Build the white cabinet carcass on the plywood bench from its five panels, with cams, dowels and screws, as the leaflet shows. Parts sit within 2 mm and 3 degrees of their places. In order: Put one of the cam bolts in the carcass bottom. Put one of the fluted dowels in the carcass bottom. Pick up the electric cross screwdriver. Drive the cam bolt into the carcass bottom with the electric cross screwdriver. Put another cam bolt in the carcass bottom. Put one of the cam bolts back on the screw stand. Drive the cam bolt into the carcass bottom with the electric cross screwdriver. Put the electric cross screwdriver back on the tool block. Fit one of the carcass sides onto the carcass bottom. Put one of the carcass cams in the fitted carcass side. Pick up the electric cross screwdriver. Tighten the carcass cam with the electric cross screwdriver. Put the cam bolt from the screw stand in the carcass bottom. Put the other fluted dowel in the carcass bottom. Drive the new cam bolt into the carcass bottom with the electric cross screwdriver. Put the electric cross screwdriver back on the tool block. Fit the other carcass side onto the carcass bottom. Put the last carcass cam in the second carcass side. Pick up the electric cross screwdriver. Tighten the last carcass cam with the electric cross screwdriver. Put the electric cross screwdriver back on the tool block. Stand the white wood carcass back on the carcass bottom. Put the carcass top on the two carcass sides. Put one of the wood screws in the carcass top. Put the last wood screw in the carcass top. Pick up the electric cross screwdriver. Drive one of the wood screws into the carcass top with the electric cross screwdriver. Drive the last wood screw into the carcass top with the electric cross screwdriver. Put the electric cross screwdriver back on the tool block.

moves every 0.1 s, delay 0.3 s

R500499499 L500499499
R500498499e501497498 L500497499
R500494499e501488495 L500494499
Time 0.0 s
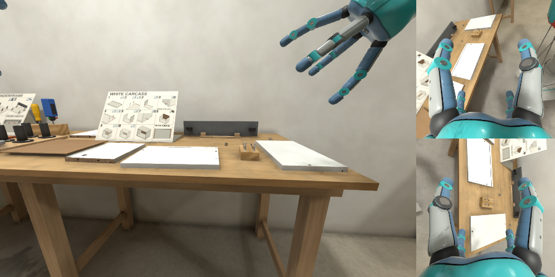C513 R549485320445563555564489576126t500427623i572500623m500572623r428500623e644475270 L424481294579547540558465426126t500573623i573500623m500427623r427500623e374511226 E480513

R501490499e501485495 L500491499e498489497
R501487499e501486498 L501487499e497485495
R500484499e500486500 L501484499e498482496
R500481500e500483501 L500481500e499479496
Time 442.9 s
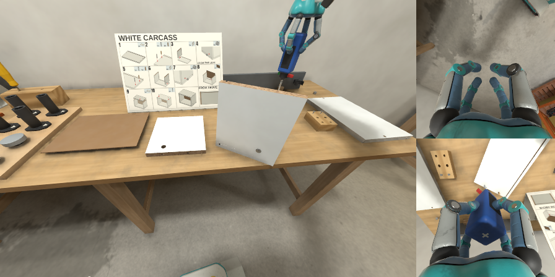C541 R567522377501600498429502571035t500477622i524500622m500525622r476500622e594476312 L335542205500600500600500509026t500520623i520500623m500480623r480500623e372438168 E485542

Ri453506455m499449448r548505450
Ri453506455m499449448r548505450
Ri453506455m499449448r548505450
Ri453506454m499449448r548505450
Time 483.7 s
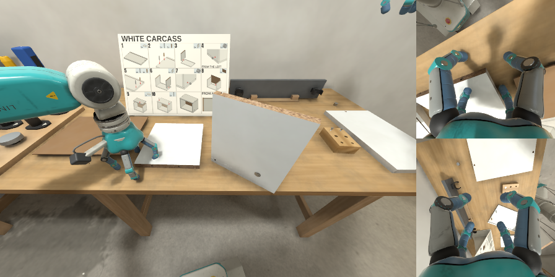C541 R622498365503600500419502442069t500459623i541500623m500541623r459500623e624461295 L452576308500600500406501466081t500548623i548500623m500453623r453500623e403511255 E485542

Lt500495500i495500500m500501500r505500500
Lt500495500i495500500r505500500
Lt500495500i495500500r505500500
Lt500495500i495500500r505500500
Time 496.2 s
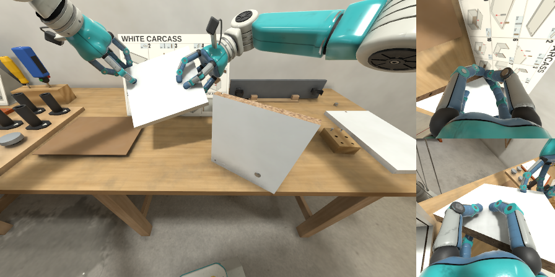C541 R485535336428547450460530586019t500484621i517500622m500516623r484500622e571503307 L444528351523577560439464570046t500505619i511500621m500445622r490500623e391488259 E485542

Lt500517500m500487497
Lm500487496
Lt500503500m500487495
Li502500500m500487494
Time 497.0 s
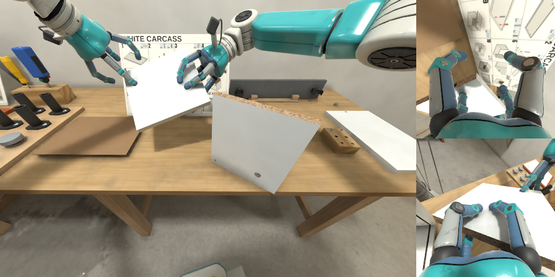C541 R486535335429548449459531586019t500484621i517500622m500516623r484500622e571503307 L443528351522577560439463570104t500549623i549500623m500431626r451500623e391488259 E485542

L503494494e497495499
L502487488m500486493
R498497500 L500476481
L498467474m500485493
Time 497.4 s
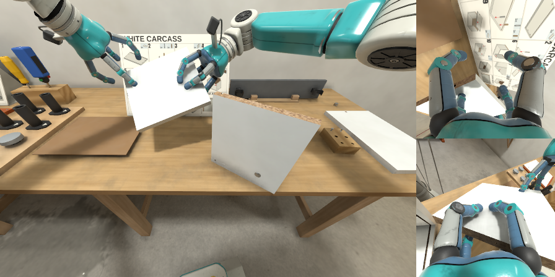C541 R486535335429548448459531586019t500484620i517500622m500516623r484500622e571503307 L443528351522577560439463570107t500549623i549500623m500429624r451500623e390488259 E485542

L494467475m500498499
L495474481m500508504
L497484489m500511505
Rt500532473i455501446m500455444r544501449 L499493495
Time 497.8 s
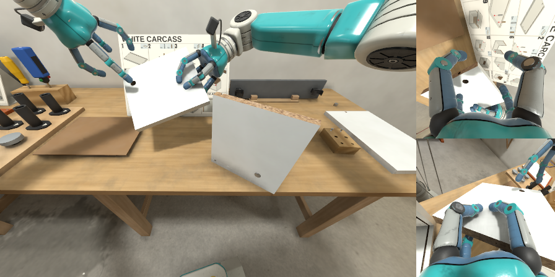C541 R485535336428547449459531586019t500484620i517500622m500516623r484500622e570503307 L442520344523577560439463570119t500549623i549500623m500417618r451500623e385483255 E485542

L500498498499500500500m500504502
Lm500504501
Lm500505501
Lm500507500
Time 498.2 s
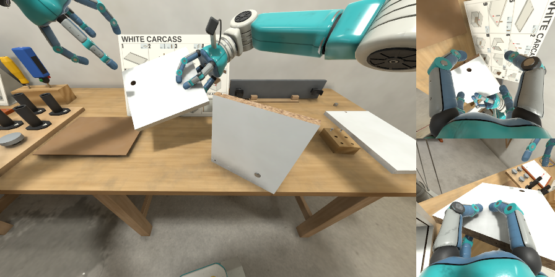C541 R485535336428547449459531586019t500484620i517500622m500516623r484500622e570503307 L440513339523577560439463570111t500550623i549500623m500425622r451500623e381480252 E485542

Ri455501445m500455443r544501448 Lm500507500
Ri455501445r544501448 Lm500507500
Ri455501445r544501448 Lm500506500
Ri455501445r544501448 Lm500506500
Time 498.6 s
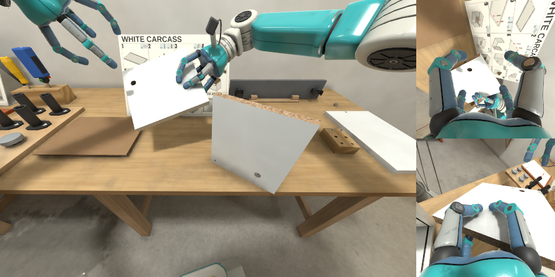C541 R485535336428547449459531586019t500484620i517500622m500516623r484500622e570503307 L440513339523577559439464571105t500550623i549500623m500431624r451500623e381480252 E485542

Ri455501445r544501448 Lm500507500
Rt500532474i455501445r544501449 Lm500507500
Ri455501445r544501449 Lm500507500
R502497500502499501500i455501445r544501449 Lm500507500
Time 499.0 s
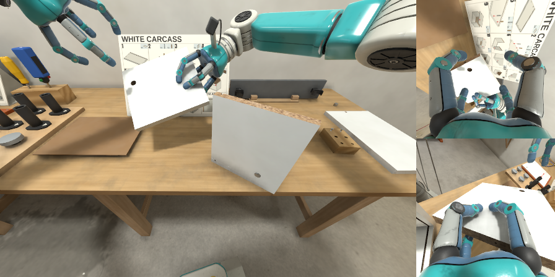C541 R485535336428547449459531586019t500484620i517500622m500516623r484500622e570503307 L440513339523577559439464571097t500550623i549500623m500439623r451500623e381480252 E485542

R507497504506497503500i455501445r544501449
R514497509512494505500i455501445r544501449
R521496514520491507500i455501445r544502449
R526495518526488508500i455501445r544502449
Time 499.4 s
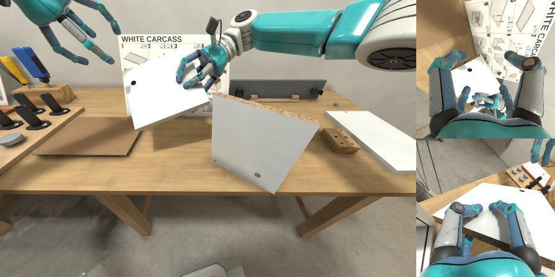C541 R486535336428548449459530586019t500484620i517500622m500516623r484500622e571503307 L440513339523577559439464571089t500550623i549500623m500447623r451500623e381480252 E485542

R529495519528487508500i455501445r544502449
R528494519528486508500i455501445r544502448
R525492516527484507500i455501445r544502448e514489503
R523490514528483506500i455501445m500455442r544502448e515489503
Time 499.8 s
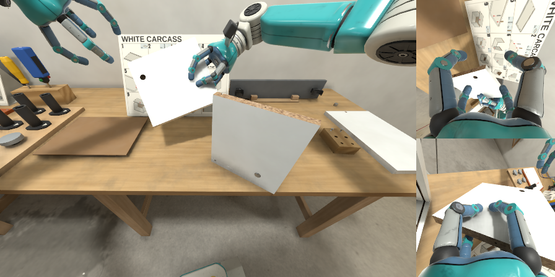C541 R494535342430554454446502584019t500484620i517500622m500516623r484500622e574501308 L440513339523577559439464571086t500550623i549500623m500450623r451500623e381480252 E485542

R521489512528483506500t500531475i455502446r544502449e515491502
R520489511527482506500i455502446r544502449
R519489510526482505500i455502446r544502449
R519490511526481504500i455502446r544502449
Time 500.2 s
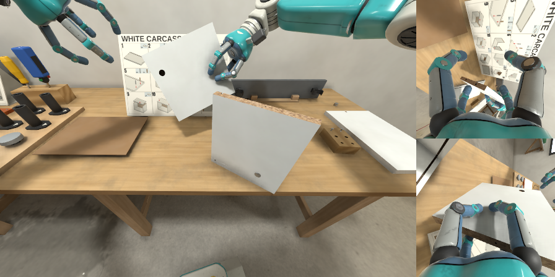C541 R505532350433564463431464562019t500484620i517500622m500516623r484500622e581497309 L440513339523577559439464571086t500550623i549500623m500450623r451500623e381480252 E485542

R520490511525480503500i455502446r544502449
R520490511525480502500i455502446r544502449
R520490510525480502500i455502446r544502449
R521490509524479501500i455502446r544502449
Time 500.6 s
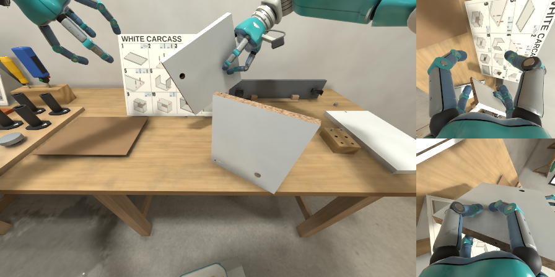C541 R513529356437572472423440521019t500484620i517500622m500516623r484500622e586493310 L440513339523577559439464571086t500550623i549500623m500450623r451500623e381480252 E485542

R524491507524478500500i455502446r544502449
R524491503523478499500i455502446r544502449
R525491501522477498500t500531476i455502446r544502449
R526490500522477498500i455502446r544502449e522493493
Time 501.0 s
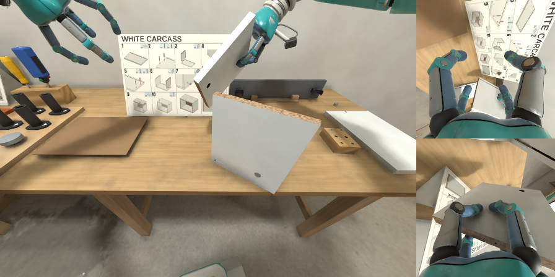C541 R522526361442579482425439473019t500484620i517500622m500516623r484500622e591490309 L440513339523577559439464571086t500550623i549500623m500450623r451500623e381480252 E485542

R526491498522476497500i455502446r544502449e524492492
R525492497521476496500i455502446r544502449
R525491497520476495500i455502445m500455441r544502448
R525491497520475494500i455502445r544502448
